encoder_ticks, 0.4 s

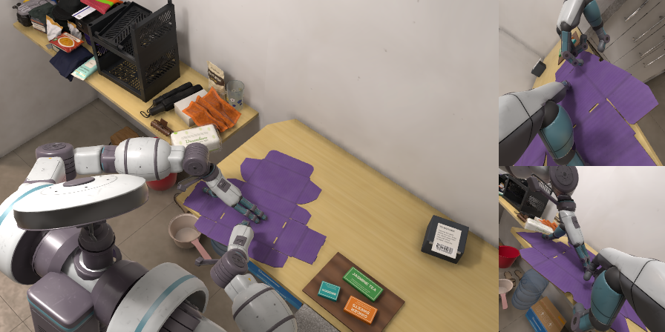R joints 33 50 -60 136 -6 -66 63, 494 -79 922, 33 9 -94, 90 26 34, 35, tips 23 20 140, 23 96 141, 8 54 93. L joints 57 43 -64 106 67 -56 -38, 615 61 891, 24 5 -97, -7 100 3, 119, tips 15 45 130, 30 -177 118, 5 -192 124. Torso joints 550. Base. Camera -294 -599 2486, 53 34 -77, 57 -82 3
2421,2620,1360,3596,1977,1298,2767,35,23,20,140,23,96,141,8,54,93,2700,2535,1320,3257,2815,1413,1615,119,15,45,130,30,-177,118,5,-192,124,550,0,0,2048

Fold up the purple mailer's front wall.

2397,2618,1363,3568,1925,1343,2789,35,23,20,140,23,96,141,8,54,92,2686,2528,1325,3250,2765,1426,1682,119,22,45,130,33,-173,123,4,-187,130,550,0,0,2048
